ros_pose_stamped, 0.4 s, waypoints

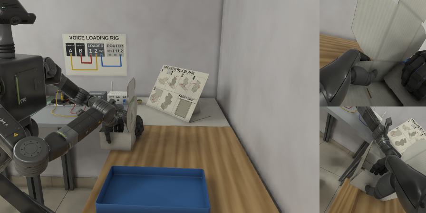R 405 65 54, -2 17 -99, -4 99 17, 38, tips 16 23 124, 21 75 125, 4 78 125, -12 85 121, -27 75 109. L 486 165 45, 17 -89 -41, -94 -3 -33, 0, tips 19 -48 121, 20 -60 125, 3 -54 125, -13 -53 122, -27 -54 109. Base. Camera 769 -998 555, -13 94 -31, 99 14 0
right_pose: {position: {x: 0.4047, y: 0.0651, z: 0.0538}, orientation: {x: 0.022, y: -0.996, z: -0.083, w: 0.007}}
right_gripper: {position: 0.0383}
right_thumb: {thumb_x: 0.0157, thumb_y: 0.0230, thumb_z: 0.1238}
right_index: {index_x: 0.0211, index_y: 0.0750, index_z: 0.1254}
right_middle: {middle_x: 0.0042, middle_y: 0.0776, middle_z: 0.1251}
right_ring: {ring_x: -0.0125, ring_y: 0.0848, ring_z: 0.1212}
right_little: {little_x: -0.0273, little_y: 0.0749, little_z: 0.1091}
left_pose: {position: {x: 0.4859, y: 0.1652, z: 0.0454}, orientation: {x: 0.539, y: -0.645, z: 0.475, w: 0.262}}
left_gripper: {position: 0.0000}
left_thumb: {thumb_x: 0.0194, thumb_y: -0.0483, thumb_z: 0.1207}
left_index: {index_x: 0.0204, index_y: -0.0596, index_z: 0.1249}
left_middle: {middle_x: 0.0029, middle_y: -0.0544, middle_z: 0.1250}
left_ring: {ring_x: -0.0128, ring_y: -0.0525, ring_z: 0.1220}
left_little: {little_x: -0.0270, little_y: -0.0544, little_z: 0.1094}
base: {forward: 0.0000, left: 0.0000, turn_left: 0.000}

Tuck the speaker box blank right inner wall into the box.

right_pose: {position: {x: 0.4140, y: 0.0609, z: 0.0464}, orientation: {x: 0.021, y: -0.999, z: -0.044, w: 0.006}}
right_gripper: {position: 0.0305}
right_thumb: {thumb_x: 0.0158, thumb_y: 0.0272, thumb_z: 0.1232}
right_index: {index_x: 0.0211, index_y: 0.0698, index_z: 0.1249}
right_middle: {middle_x: 0.0042, middle_y: 0.0746, middle_z: 0.1251}
right_ring: {ring_x: -0.0125, ring_y: 0.0842, ring_z: 0.1212}
right_little: {little_x: -0.0274, little_y: 0.0723, little_z: 0.1091}
left_pose: {position: {x: 0.4836, y: 0.1647, z: 0.0356}, orientation: {x: 0.543, y: -0.645, z: 0.468, w: 0.264}}
left_thumb: {thumb_x: 0.0093, thumb_y: -0.0623, thumb_z: 0.1128}
left_index: {index_x: 0.0199, index_y: -0.0420, index_z: 0.1173}
left_middle: {middle_x: 0.0050, middle_y: -0.0399, middle_z: 0.1172}
left_ring: {ring_x: -0.0128, ring_y: -0.0531, ring_z: 0.1220}
left_little: {little_x: -0.0270, little_y: -0.0543, little_z: 0.1094}
